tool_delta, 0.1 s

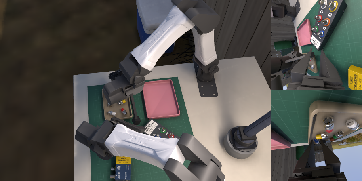R -52 879 585, -33 74 58, -88 -2 -48, 23. L 21 842 404, 36 64 68, -29 77 -58, 29. Camera 1719, 0 83 56, 100 0 0

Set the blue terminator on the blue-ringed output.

R500499500500500500491
